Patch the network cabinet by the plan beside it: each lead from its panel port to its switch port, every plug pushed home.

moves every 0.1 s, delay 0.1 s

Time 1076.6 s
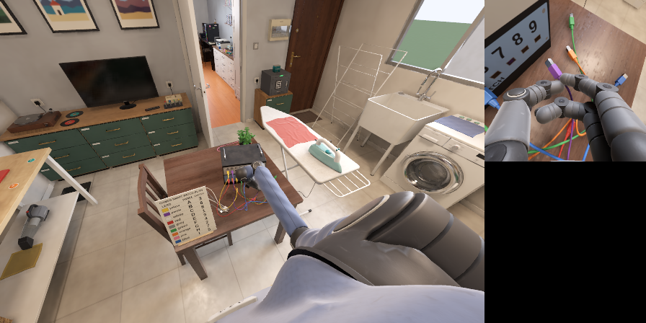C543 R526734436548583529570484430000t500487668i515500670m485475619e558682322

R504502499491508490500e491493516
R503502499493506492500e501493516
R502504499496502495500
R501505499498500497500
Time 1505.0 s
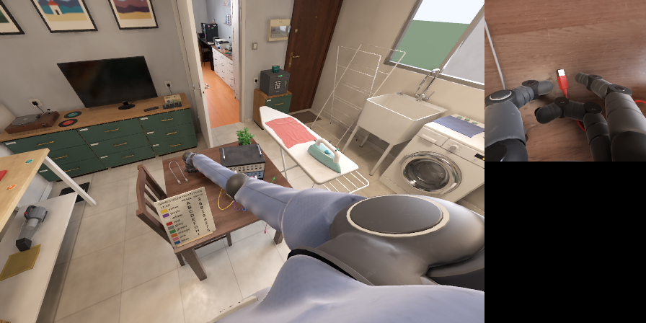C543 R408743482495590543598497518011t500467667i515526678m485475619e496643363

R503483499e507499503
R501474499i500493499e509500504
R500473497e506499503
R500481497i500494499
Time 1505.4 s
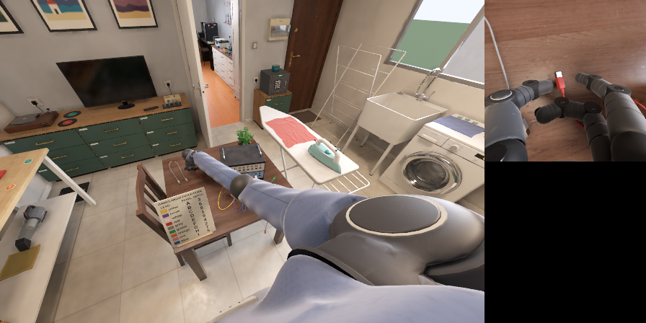C544 R409735481495590543598496518009t500467668i515523678m485475619e501645362

R500491498
hold
hold
R500498499
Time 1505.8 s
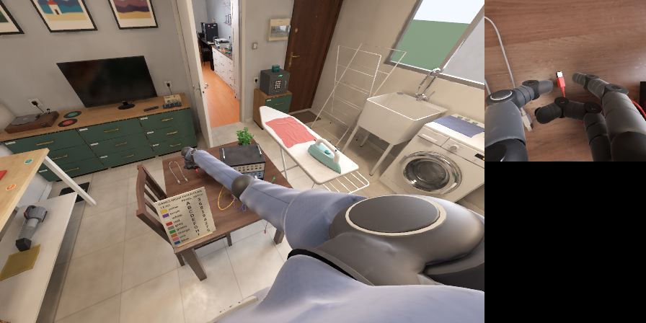C543 R409734482496590542598496518008t500467668i515521678m485475619e502645363

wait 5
R500498499
hold
R501497499
hold
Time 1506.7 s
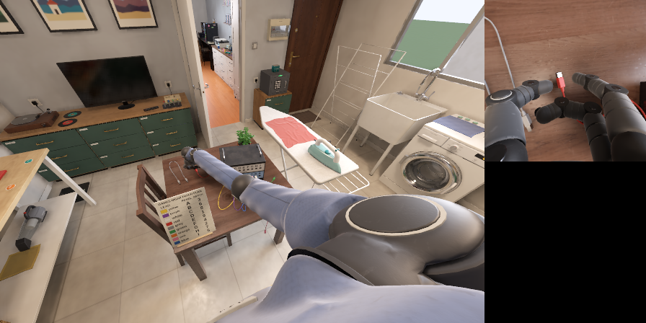C543 R409734482496590542598496518008t500467668i515521678m485475619e502645363

R500498499
hold
R500487498500499500500
R500468498500497500500
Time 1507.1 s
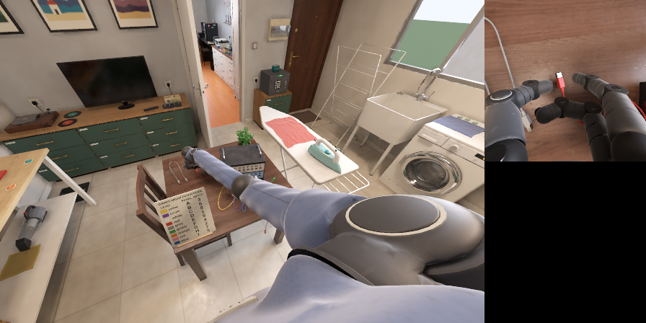C543 R409733482496591542598496518008t500467668i515521678m485475619e502646363

R501457499501491499500
R501459499501481497500
R501468499500474496500e511492512
R500476500501471496500
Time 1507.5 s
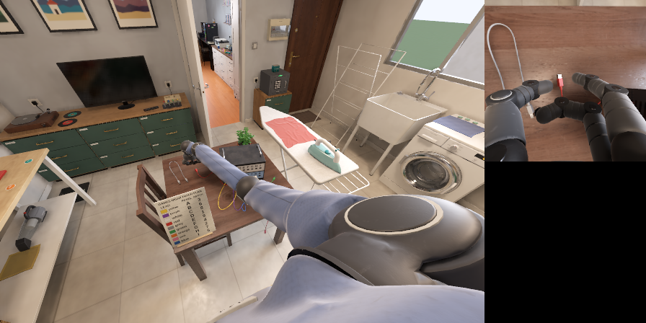C543 R410718482490590542593493537008t500467668i515521678m485475619e509647364

R500482500502470496500
R501485499503470496500
R500487498503470495500
R500489498504470495500e510483517
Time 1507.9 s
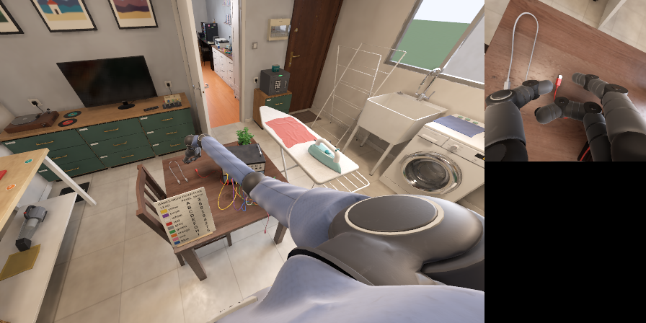C543 R409711481479589539569485571008t500467668i515521678m485475619e515645368

R500490499505471496500
R501492499506471495500
R500493499507471495500
R500493499508471495500
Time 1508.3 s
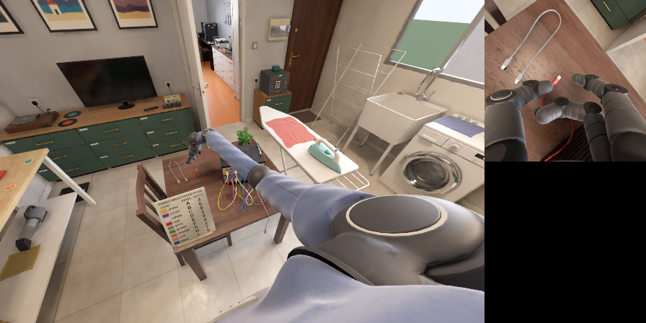C543 R409708481470588536532473591008t500467668i515521678m485475619e521640374

R501495498509472495500
R501495498509472495500
R501496498510472494500
R500496499511472494500e510483514
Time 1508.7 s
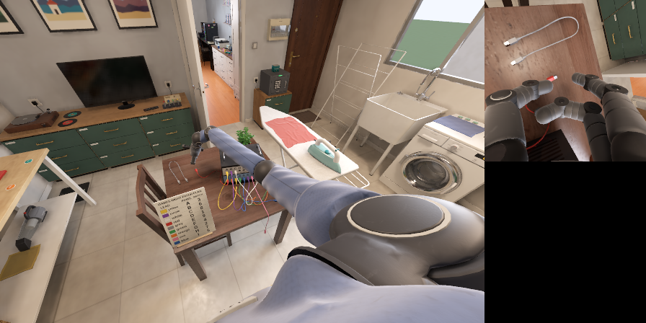C543 R409706481463586534491460591008t500467668i515521678m485475619e528636378

R500498499511473494500
R501497500512474494500
R500497498512474493500
R500499498513474493500
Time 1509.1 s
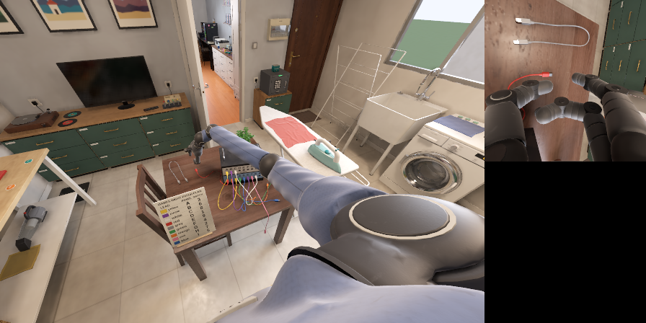C543 R409706481458584534454448572008t500467668i515521678m485475619e533630383

R500499498513474493500
R500499499513474493500
R500499499514475492500
R500500497514475492500
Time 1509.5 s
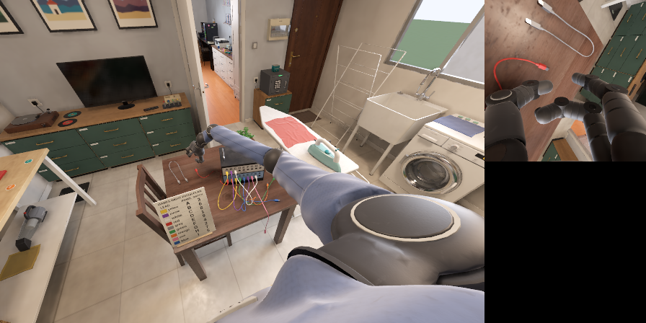C543 R409707481454582533426444537008t500467668i515521678m485475619e537626386

R500499498515476492500
R500498499515476492500
R499500498515476491500e501485508
R500499498516476490500
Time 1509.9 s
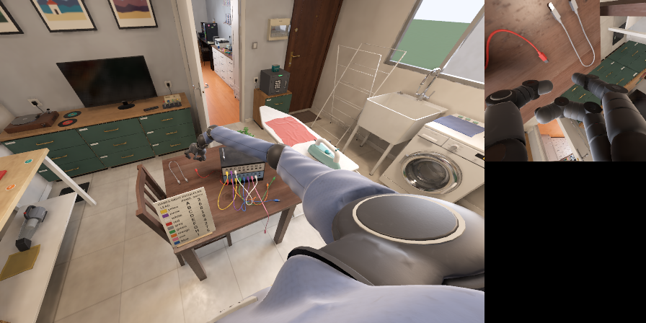C543 R409707480452581534413450496008t500467668i515521678m485475619e540620389

R500499498516477490500
R499499498515477490500
R499499498515477490500
R500499498516477489500
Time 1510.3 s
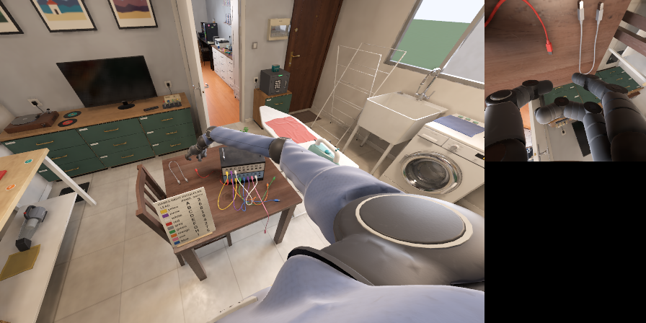C543 R408708480452580536416469456008t500467668i515521678m485475619e542615392

R500499498517478489500
R499499498516478488500
R499499497516478488500
R499499498516479488500
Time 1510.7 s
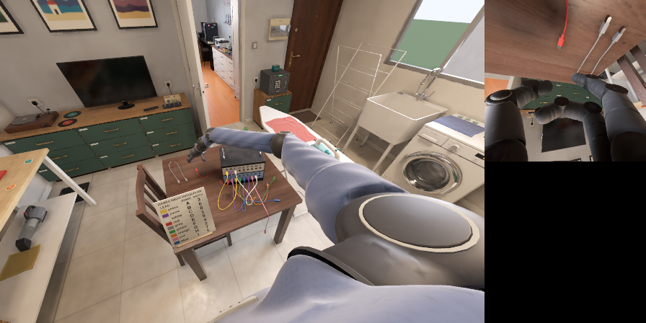C543 R408708480452579539432496426008t500467668i515521678m485475619e542609394

R500500498516479487500e492484506
R499499498516479486500
R499498498517480486500
R499500497516480485500
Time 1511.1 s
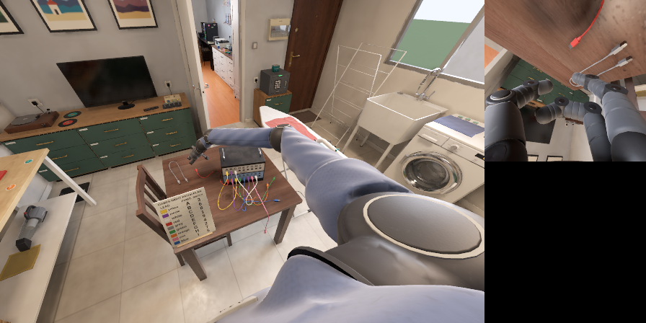C543 R408709480454578544461526412008t500467668i515521678m485475619e541602397

R499499497516480484500
R499500498516481484500
R499501497516481484500
R498501497515481483500
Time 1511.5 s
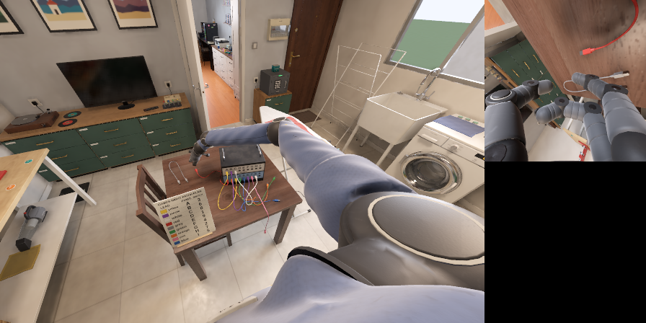C543 R408710480458576549495553415008t500467668i515521678m485475619e537596399

R499502497515482482500
R499502498515483481500
R499504497515483480500e472487501
R498504498514483480500
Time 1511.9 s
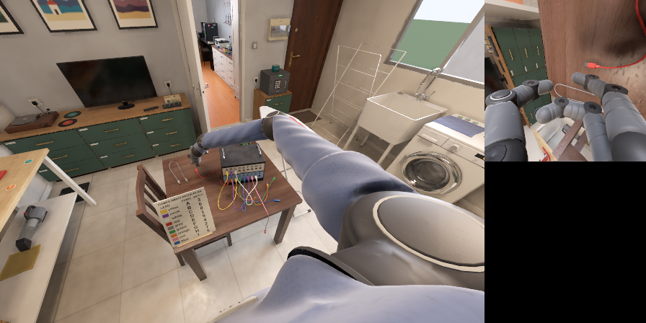C543 R408712479464575556532566432008t500467668i515521678m485475619e529590400

R499506498514484479500
R499507497514485478500
R498508497513485477500
R498509497512486477500
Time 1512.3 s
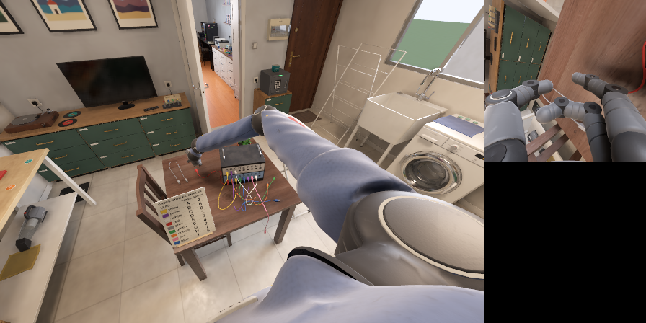C543 R408715479472572563566562458008t500467668i515521678m485475619e517585399

R498511497512486476500
R498513497512487475500e462513486
R498520497510488476500e463523483
R499530496508490478500e465534479
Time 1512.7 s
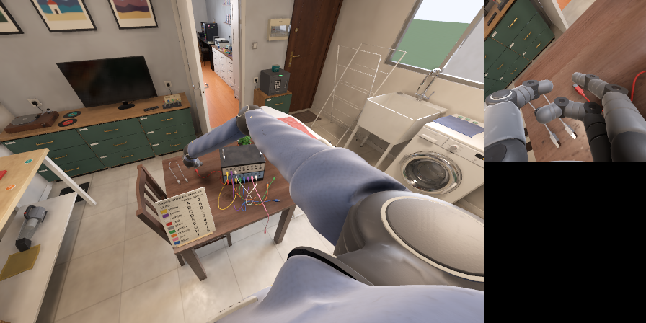C543 R408721479482569571590540484008t500467668i515521678m485475619e503588395

R499534497506493484500e471540478
R500534496503497492500e479539479
R501525497
R500511497
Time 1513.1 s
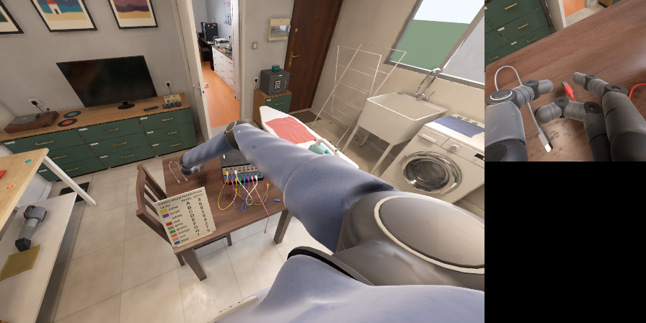C543 R408735479489566574597522495008t500467668i515521678m485475619e495600388

hold
hold
hold
R500500499
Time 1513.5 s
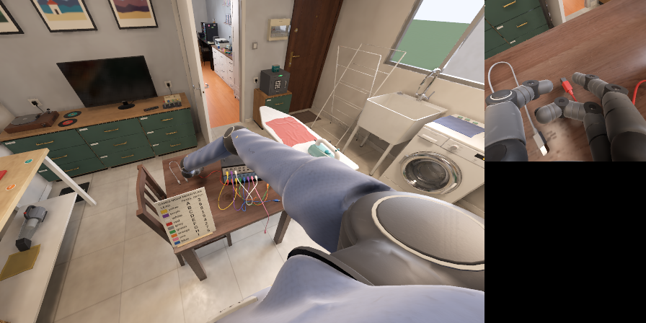C543 R408737479489566574597523494008t500467668i515521678m485475619e495601388

R500500499
R500500498
hold
hold
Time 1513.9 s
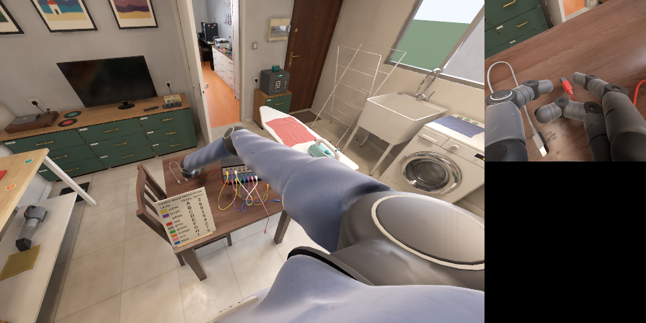C543 R408738479489566574597523494008t500467668i515521678m485475619e495602387

hold
Rt500511500i500498500
hold
hold
Rt500504500
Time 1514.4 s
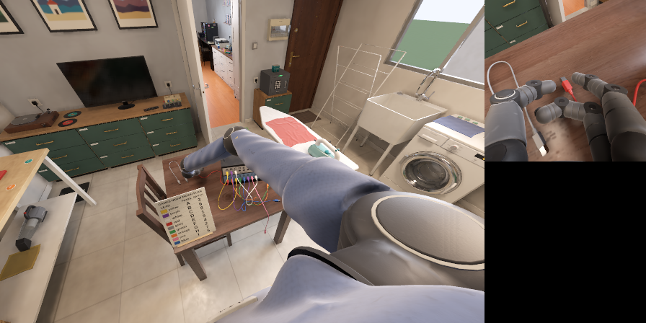C543 R408738479489566574597523494000t500476668i515519677m485475619e495602387

Rt500501501i500499501
hold
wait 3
R499504499502501497500
R499510499503501495500
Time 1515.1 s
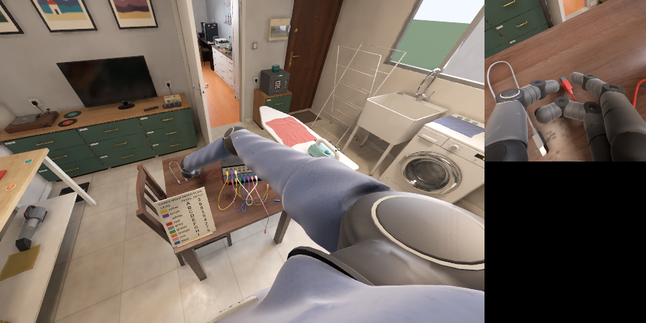C543 R408738479489566574597523494000t500478669i515518678m485475619e493603386

R498513497
R500510500
R499507500
R499501502501501500500
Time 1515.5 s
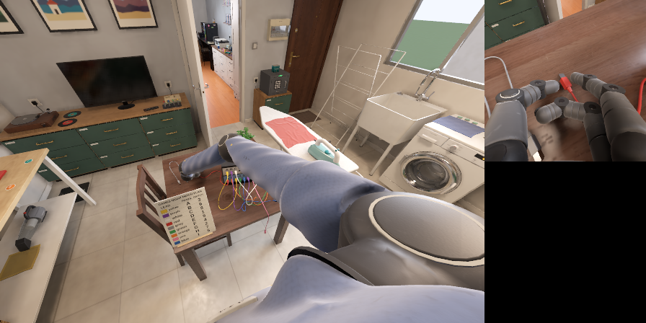C543 R408744479492565576598519494000t500478669i515518678m485475619e489609382

R499498503
hold
R499498499
hold
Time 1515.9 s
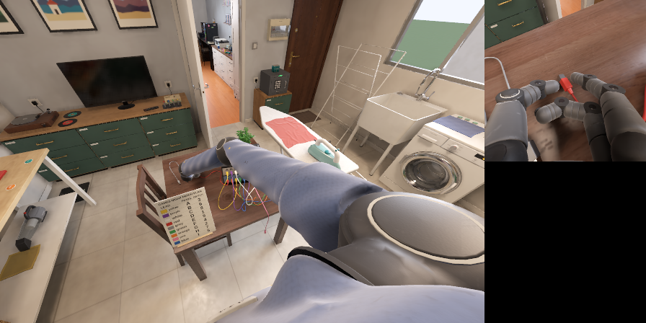C543 R407744480493564576598519493000t500478669i515518678m485475619e488610381

hold
hold
hold
hold
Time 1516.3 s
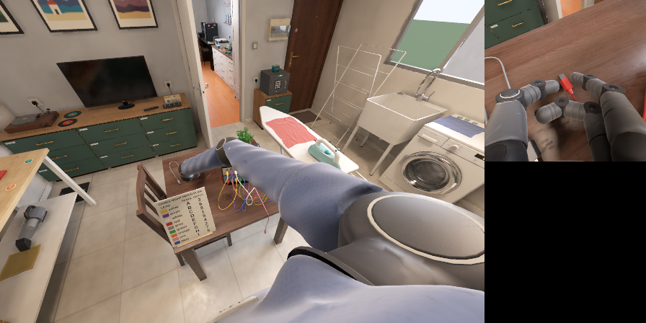C543 R407744480493564576598519493000t500478669i515518678m485475619e488610381

hold
hold
R499501499500499499500
R499503499e496513492
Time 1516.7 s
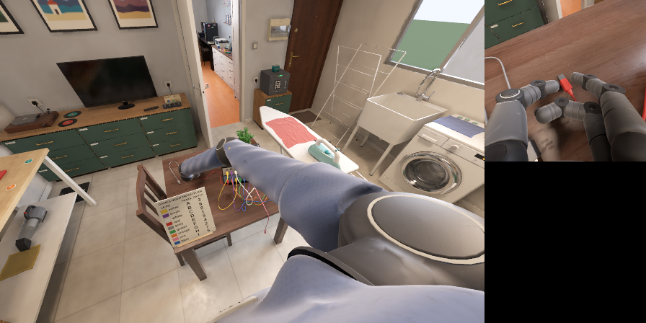C543 R407744480493564576598519493000t500478669i515518678m485475619e487610380

hold
R501499499
Rt500501499
hold
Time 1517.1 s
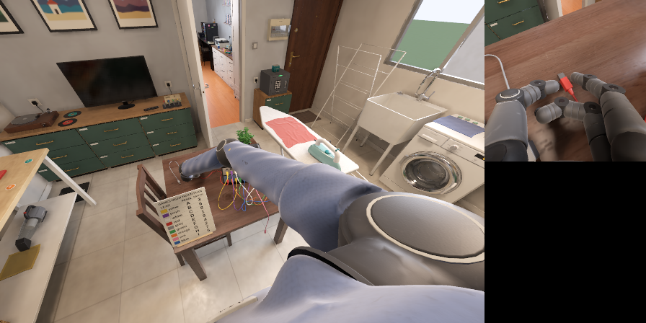C543 R407745481493564576598518494000t500478669i515518678m485475619e488611380

hold
R500499499
Rt500499501
R500499498
Rt500500498
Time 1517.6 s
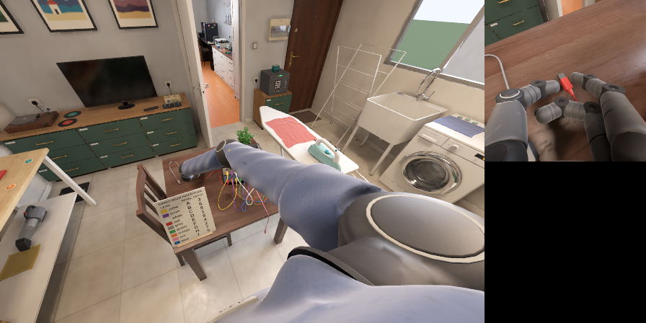C543 R407745481493564576598518494000t500479668i515518678m485475619e487612380

Rt500501497
Rt500500497
Rt500500499i500501499
R500500499t500499502
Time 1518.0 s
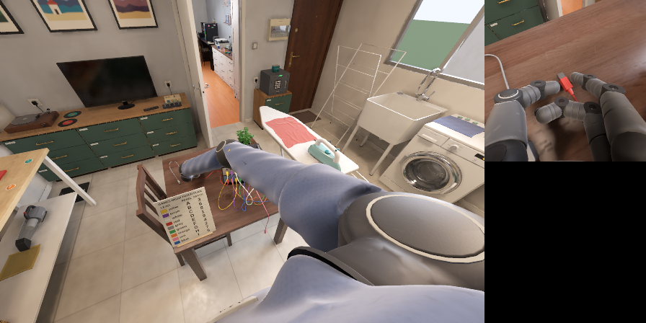C543 R407745481493564576598518494000t500479665i515518678m485475619e487612380

Ri500502499
R500500498t500500502i500502500
Rt500500501i500502502
Rt500501500i500501503
Rt500501499i500500503
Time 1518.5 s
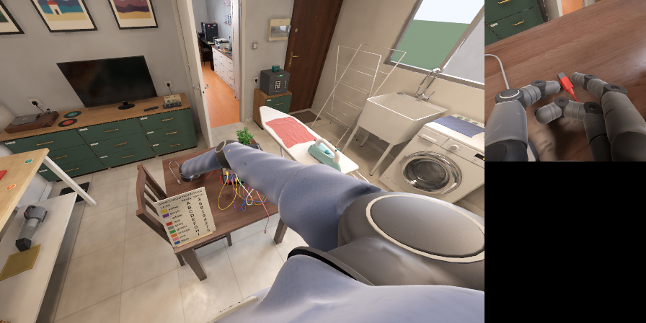C543 R406745481493564576598518494000t500479667i515519678m485475619e487612380

Rt500502497
Rt500506499
Rt500508501i500482493
Rt500506502
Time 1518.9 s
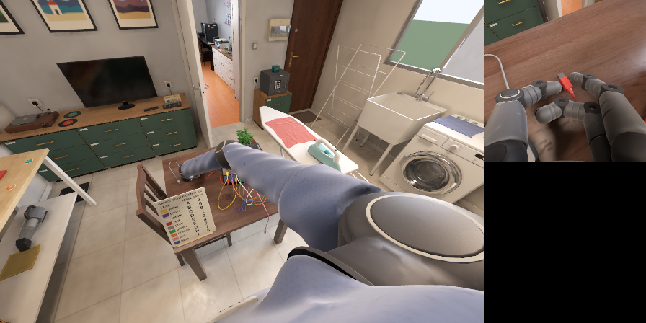C543 R406745481493564576598518494000t500485665i515515678m485475619e487612379

Rt500504502i500484493
Rt500506501i500486494
Rt500509499
Rt500511496
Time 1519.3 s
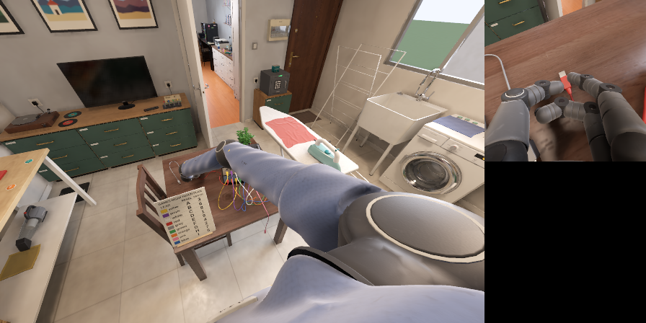C543 R406745481492564576598518494000t500487667i515513677m485475619e487612380

Rt500513493
Rt500512493
Rt500511494
Rt500510494
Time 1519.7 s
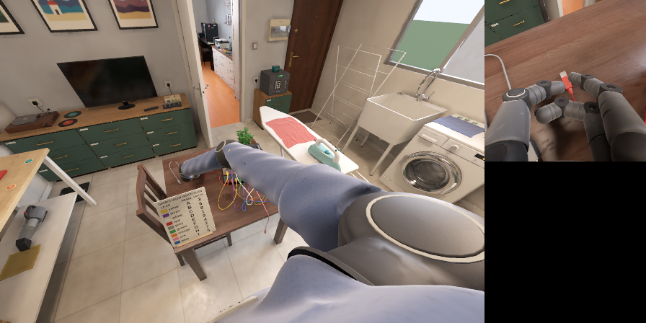C543 R406745481492564576598518494000t500488666i515514678m485475619e487612380

hold
Rt500509494
hold
hold
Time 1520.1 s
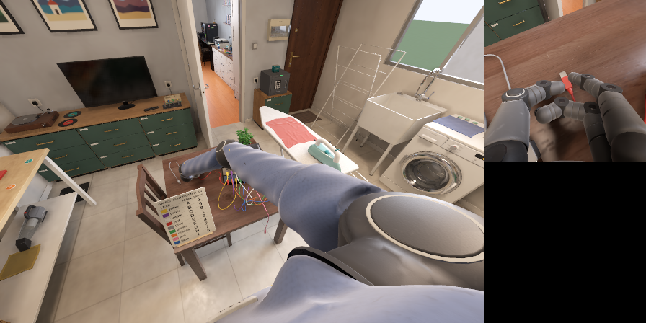C543 R406745481492564576598518494000t500488666i515514678m485475619e487612380

R502499499t500511494
R503497498
R502495498t500512493
R501492497t500513493
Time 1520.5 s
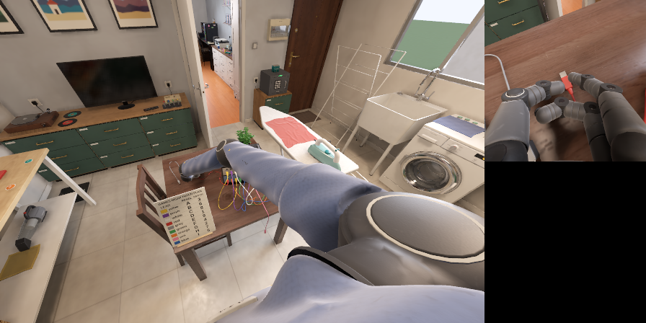C543 R407745480493564576598518494000t500488666i515514678m485475619e488611380

R500490496
R501489496
R501490496
R501490498t500511493
